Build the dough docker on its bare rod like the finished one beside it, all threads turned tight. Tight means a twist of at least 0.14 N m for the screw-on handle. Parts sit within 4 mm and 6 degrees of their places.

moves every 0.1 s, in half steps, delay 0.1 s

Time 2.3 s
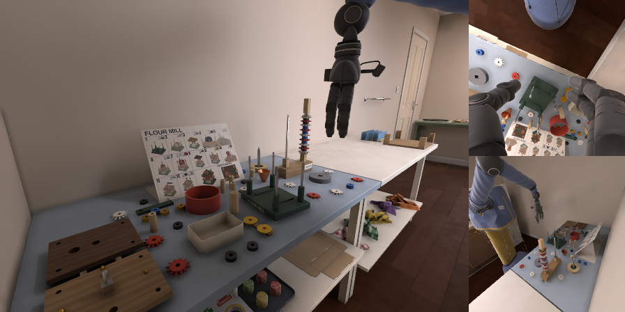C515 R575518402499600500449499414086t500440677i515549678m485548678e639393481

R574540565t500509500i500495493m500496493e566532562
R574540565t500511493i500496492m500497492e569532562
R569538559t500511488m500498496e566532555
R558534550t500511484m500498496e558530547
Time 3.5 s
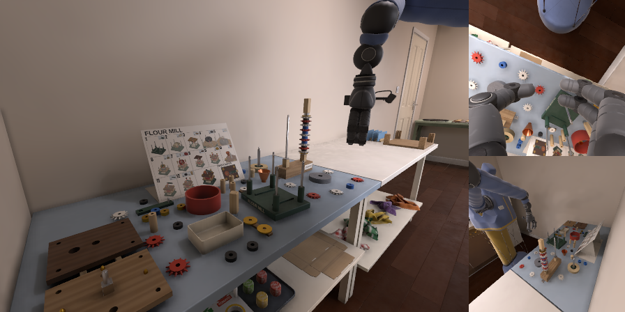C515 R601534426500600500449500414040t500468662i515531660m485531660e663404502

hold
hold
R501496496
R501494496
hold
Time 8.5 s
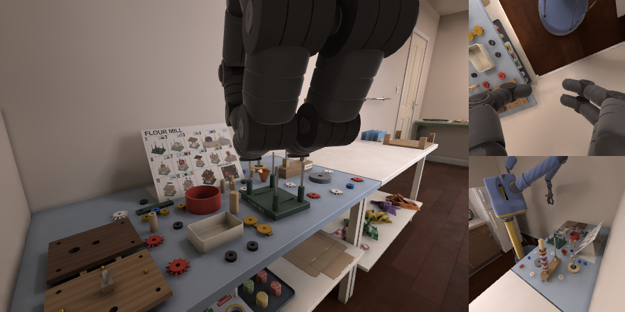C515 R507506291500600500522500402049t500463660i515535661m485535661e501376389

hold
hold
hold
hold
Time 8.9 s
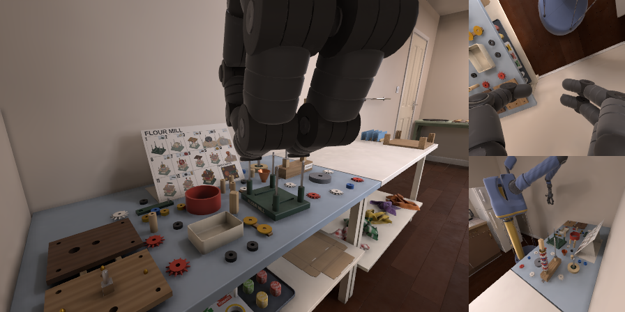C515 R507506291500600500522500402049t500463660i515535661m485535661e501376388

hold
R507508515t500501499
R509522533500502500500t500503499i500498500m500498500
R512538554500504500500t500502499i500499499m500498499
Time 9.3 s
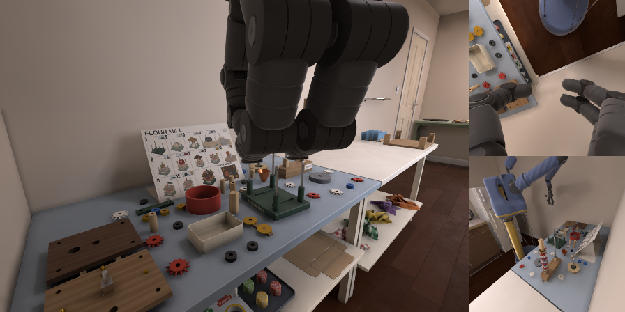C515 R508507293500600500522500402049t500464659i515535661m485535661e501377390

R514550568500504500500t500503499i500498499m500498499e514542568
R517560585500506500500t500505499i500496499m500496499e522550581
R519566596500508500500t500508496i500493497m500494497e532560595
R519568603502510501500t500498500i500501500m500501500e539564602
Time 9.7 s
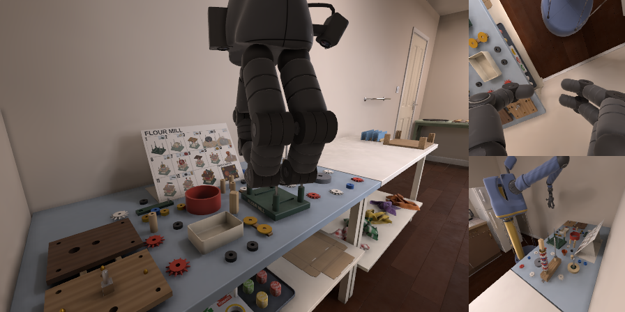C515 R510521312500600500517499401038t500470658i515531660m485531660e506388408

R518566602502510501500i500503500e547564605
R516560601502510501500e555564603
R512554600502512501500e565560603
R512554600500512500500e577558604
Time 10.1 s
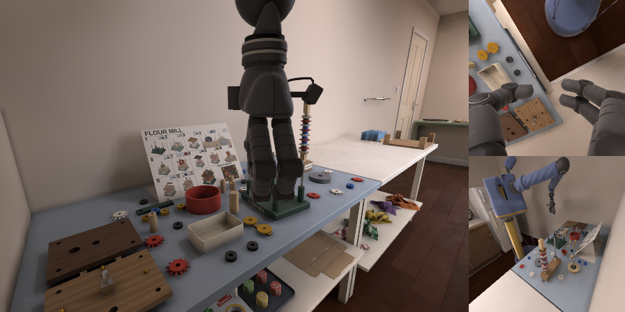C515 R513535334500600500509500400045t500466658i515533660m485533660e517401430

R515556602500510500500e585556602
R519558607502510501500
R520562608502512501500
R523566608502512501500
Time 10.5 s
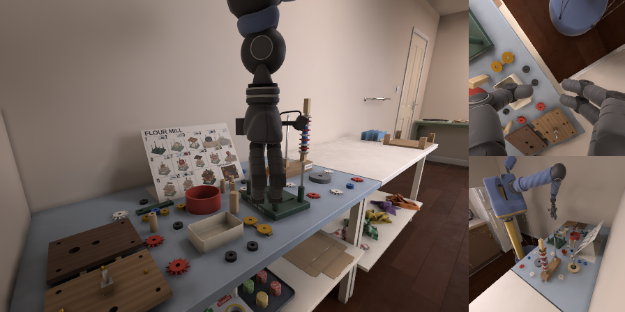C515 R515546354500600499502499400046t500465658i515533660m485533660e531410446

R526566607502512501500e613558582
R525566602502510501500
R522566595502508501500
R520562581502506501500e592550546
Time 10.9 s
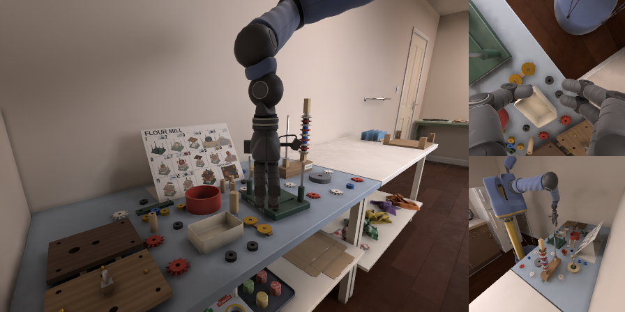C515 R520561377501600499494499400046t500465658i515533660m485533660e553423463

R516556565502504501500e576546535
R510554538e539536514
R506550516502502501500e508524503
R502538501e495518497
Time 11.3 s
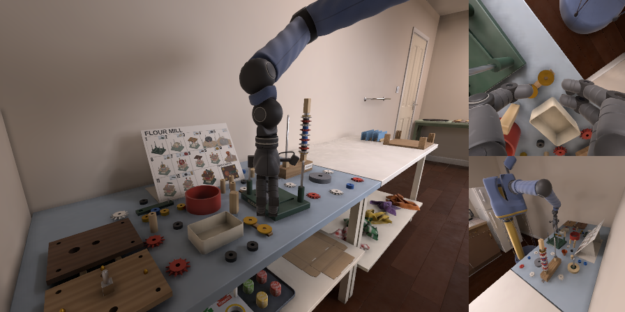C515 R523574389501600500492500400046t500465658i515533660m485533660e567432470

R501526498e497514498
R502516497
R503510499
R503504499
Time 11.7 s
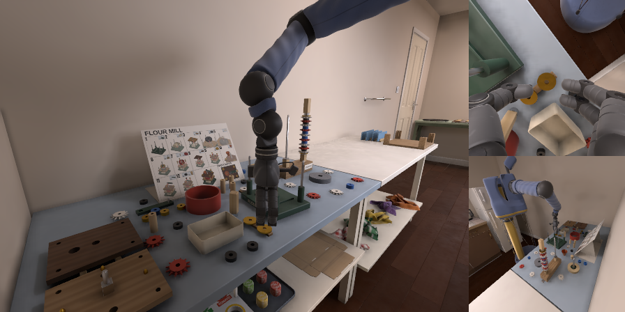C515 R522580389500600500491500400046t500465658i515533660m485533660e565435469

hold
Re511508505
R501498498
hold
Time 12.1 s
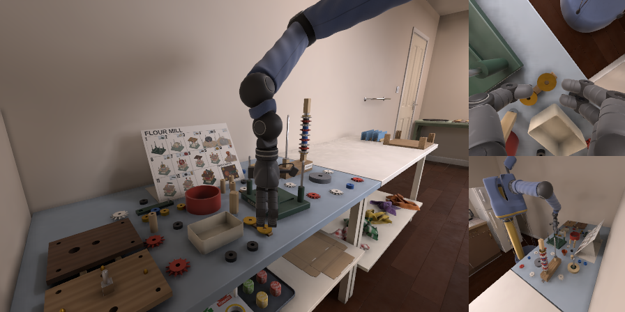C515 R522581389500600500491500400046t500465658i515533660m485534660e565436469

hold
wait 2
R501508498t500499501i500499500m500499500
R500522500t500501500i500498499m500497499
R501530503t500499501i500499500m500499500
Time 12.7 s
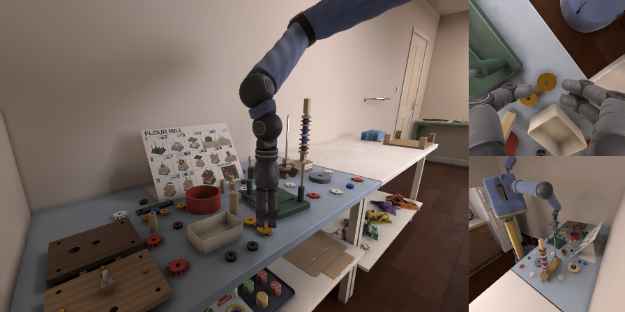C515 R522582389500600500491500400046t500465659i515533660m485533660e565436469

R502530501t500502499i500498499m500498499e500518500
R501524498499500502500t500503498i500497499m500497499e503518499
R503520499t500501500i500500501m500500501e502510501
R501510498m500501501e499508497
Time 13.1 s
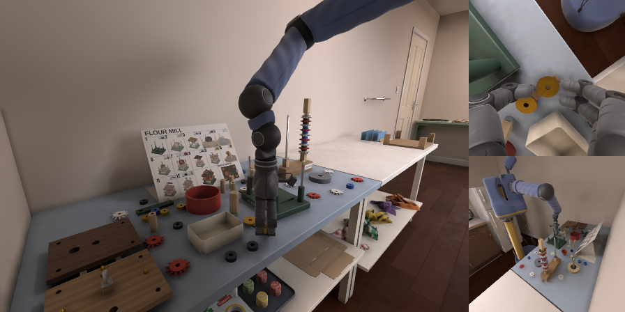C515 R522588390500600500491500400042t500466658i515531659m485531659e563439468

R502504497e506510502
R501500498m500501500e506506502
hold
hold
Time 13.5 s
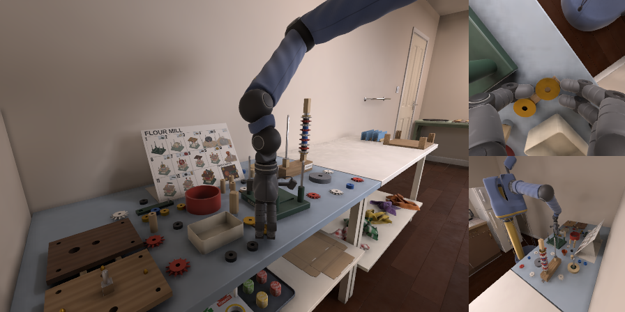C515 R522590390500600500491500400043t500466659i515532660m485532660e563441468

Rt500505500i500496500m500495500
Rt500506500i500490500m500490500
Ri500499500m500495500
Rt500499500m500495500
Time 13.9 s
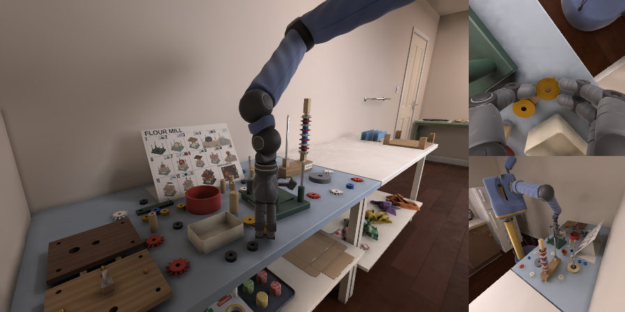C515 R522590390500600500491500400034t500470659i515527661m485526660e563441468

Rt500500499i500498499m500499499
Rt500502498i500495498m500498498
Ri500495499m500499499
hold
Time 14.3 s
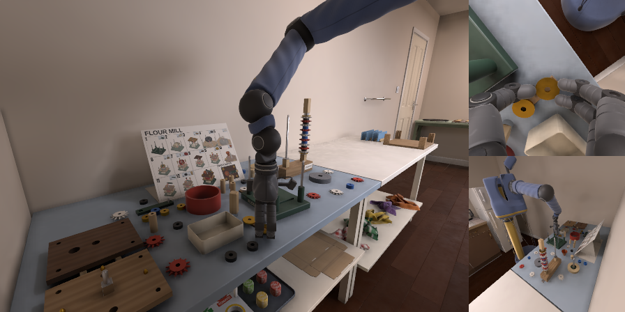C515 R522590390500600500491500400033t500470658i515527660m485525660e563441468

Rm500499500
Rt500503499i500497499m500498500
hold
Ri500496499m500497500
R501496498t500504500
R501494498t500504499
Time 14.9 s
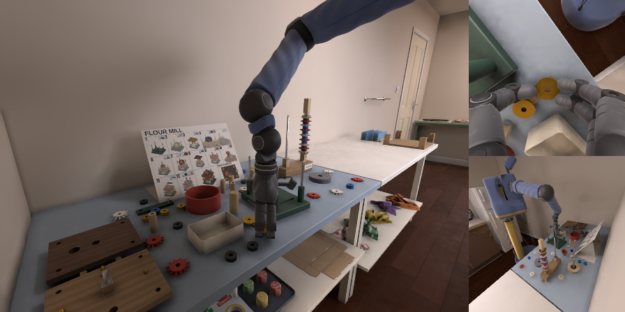C515 R522590390500600500491500400032t500471658i515526660m485524660e563441468

R503492499i500496499
R503486499t500503499
R501468498
R502448497
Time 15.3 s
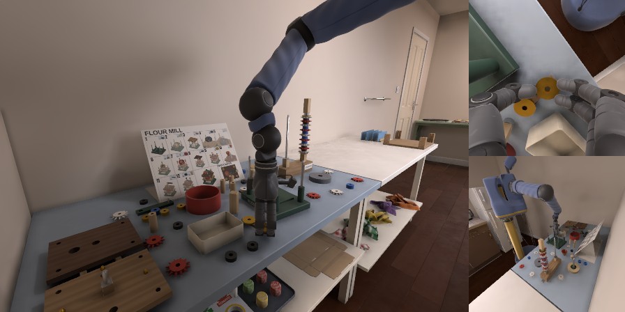C515 R522588390500600500491500400031t500471659i515526660m485524660e564440468

R503432499
R501424503501502498500
R489416509501506498500t500504498m500497499
R478408519500510500500t500505498i500496499
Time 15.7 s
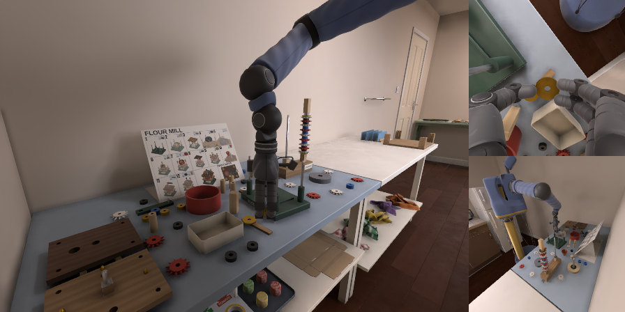C515 R521572391500600500489500401031t500471659i515525660m485524660e572436472

R468400529500512500500i500496498
R464396536501516498500t500506498i500495498m500496499
R468396546501518498500
R477398559501520498500
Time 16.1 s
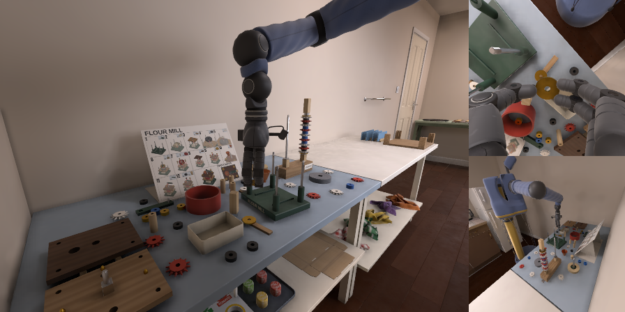C515 R514551399500600499479499402030t500471659i515525660m485524660e582433475

R495406579501522498500
R511418587503522499500e586504515
R519442571503518499500e572502515
R516466547501512498500e548492508
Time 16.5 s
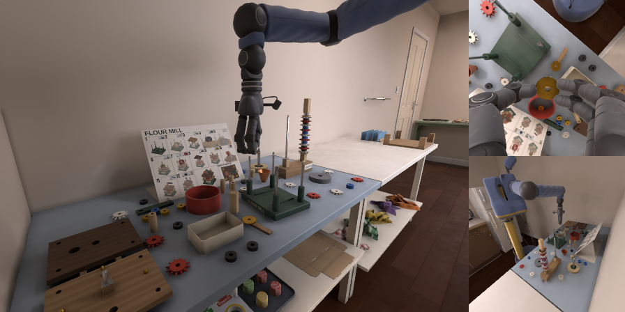C515 R514535414499600500466499406030t500471659i515525660m485524660e595432478

R513478533501508498500
R510480531502508501500
R515480532500510500500
R518478534500510500500
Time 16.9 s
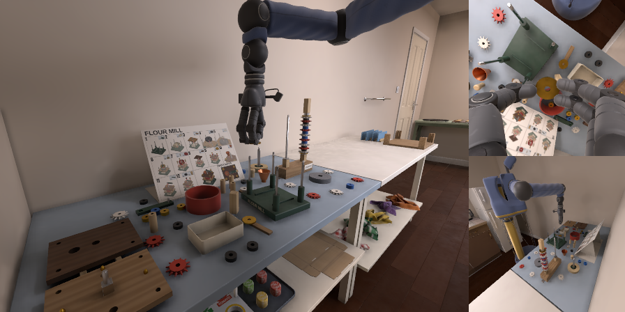C515 R516531421499600500459499409030t500471659i515525660m485524660e604431480

R526470554501514498500
R539458585503520499500e580444504
R553452607502526501500e602444500
R562446622502530501500e614442496
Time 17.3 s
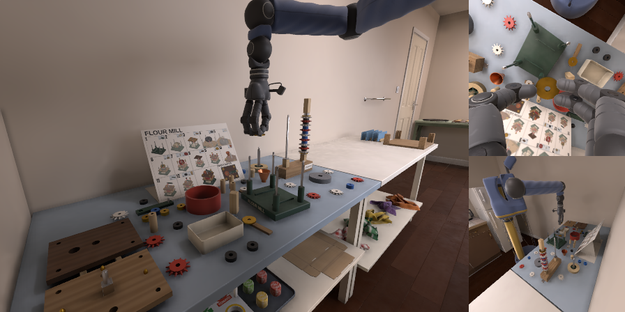C515 R522526434500600500450500413030t500471659i515525660m485524660e614426481

R566448620500530500500
R561460609500526500500
R559460613500526500500
R560462611501526498500
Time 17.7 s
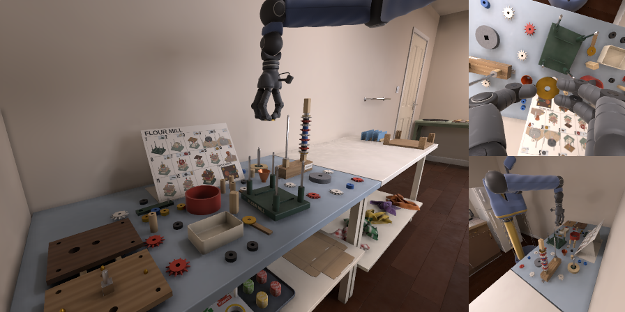C515 R535516460499600499432499426030t500471659i515525660m485524660e637416479

R560464611503524499500
R560464611503524499500
R561466609503522499500e547466484
R560468607503520499500
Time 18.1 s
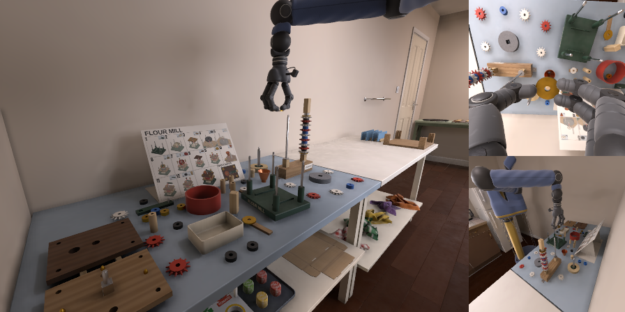C515 R547508485500600499420500440030t500471659i515525660m485524660e653410476

R554472595503514499500e526462486
R543478578500510500500e514468490
R535484563500508500500e505474493
R523490545503506499500e496472495
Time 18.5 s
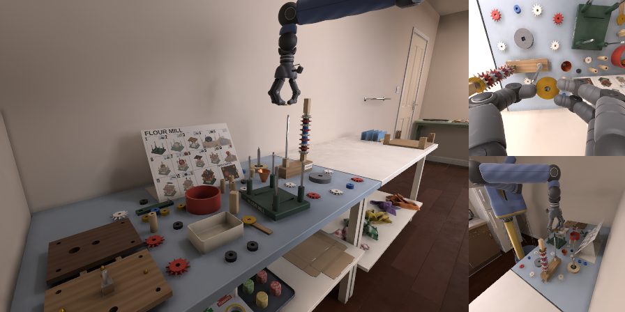C515 R558503504500600499415499448030t500471659i515525660m485524660e660402473

R516492530503504499500e490460493
R510492517e487462494
R506494509e485472497
R502496504e487478498
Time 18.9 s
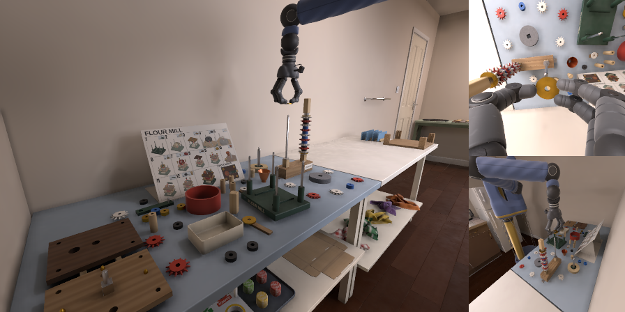C515 R562502511500600500413500450030t500471659i515525660m485523660e660393470

Re486484500
hold
hold
hold
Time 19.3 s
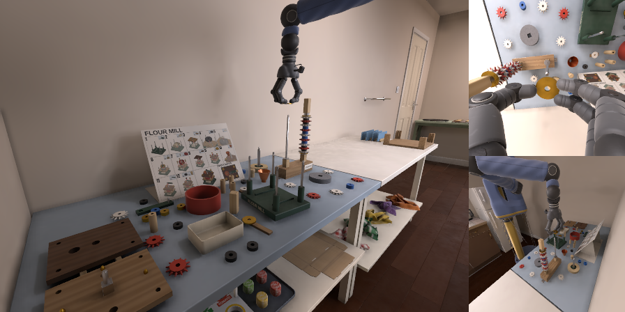C515 R562502511500600500413500450030t500471659i515525660m485523660e659390470

hold
R499496497
R498496496
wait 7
Rt500507497i500495499
R501504496e484492501
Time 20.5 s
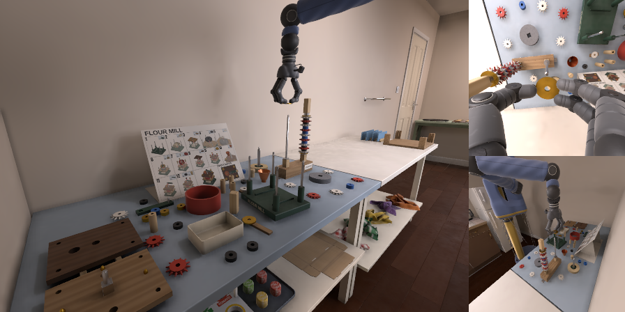C515 R561502511500600500413500450030t500471659i515525660m485523660e659390470

R502516494502500497500e474474499
R504528491505500496500e470468499
R503536488505500496500e467470499
R505538489505500496500e468478500
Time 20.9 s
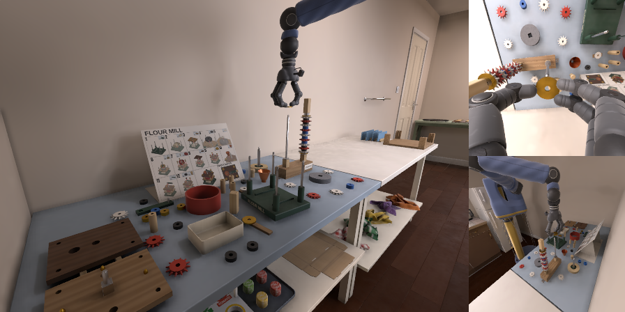C515 R562507510502600502413503450030t500472659i515525661m485524661e656385469

R507536490505500496500
R505528493
R502522494
R501518496
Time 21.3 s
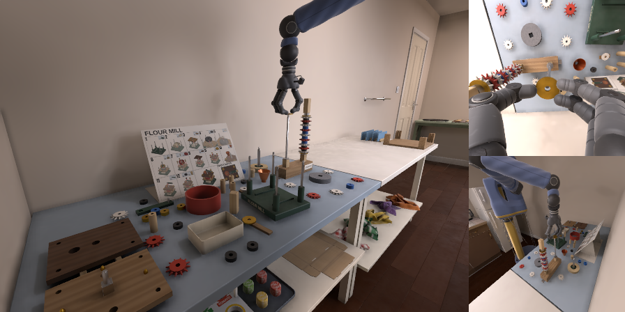C515 R563515509504600504413506450030t500472659i515525661m485524661e652382469

R499514497
R501510498
R501506498
R502506497504500505500
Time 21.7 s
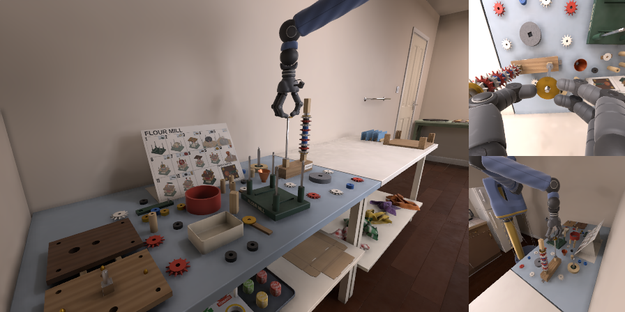C515 R563518509504600504413506450030t500472659i515525661m485524661e652384470

R502510497509500516500
R503514495515500525500
R506516495517498531500
R505518496517498531500
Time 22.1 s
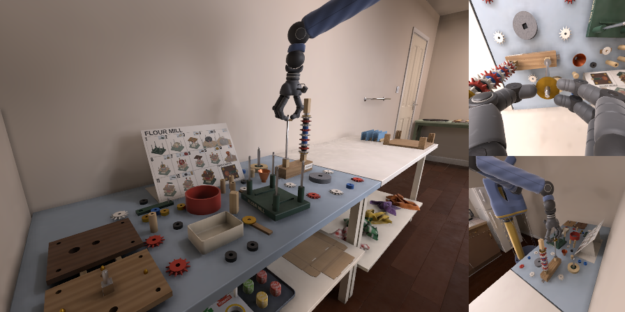C515 R563521509492599512413499450030t500472659i515525661m485524661e660385468

R503522495515500527500
R501538496510500521500
R498562496507500512500e516548509
R497584498502500504500t500505497i500496499m500497499e488554521
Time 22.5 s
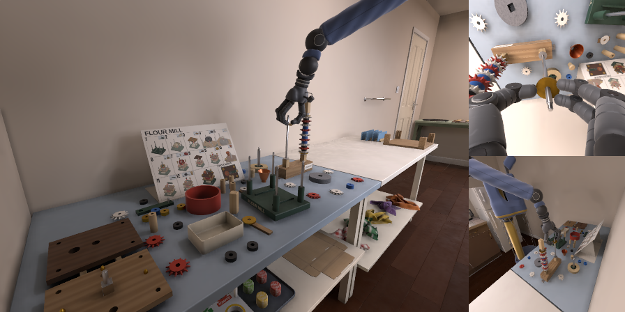C515 R563527509475595520414488449030t500472659i515525660m485524661e674390464

R497598498e472554527
R498602499e466556528
R499600497
R501594496
